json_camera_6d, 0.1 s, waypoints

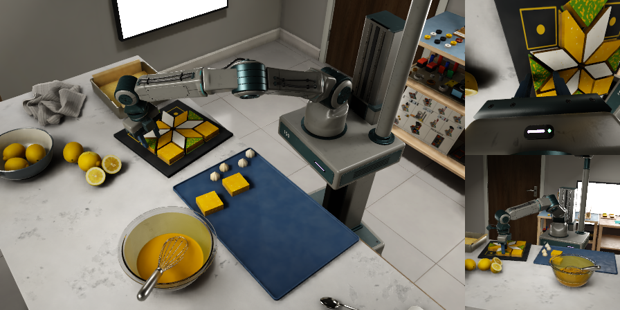R -269 -52 1483, 16 61 78, 69 -63 36, 43. Base. Camera 1004, 1 -74 -67
{"arm": {"position": [-0.269, -0.052, 1.483], "rotation": [-0.708, -0.480, 0.517, 0.688, -0.632, 0.356], "gripper": 0.043}, "base": [0.000, 0.000, 0.000]}

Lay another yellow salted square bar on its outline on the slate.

{"arm": {"position": [-0.267, -0.052, 1.484], "rotation": [-0.709, -0.480, 0.517, 0.688, -0.632, 0.356], "gripper": 0.042}, "base": [0.000, 0.000, 0.000]}
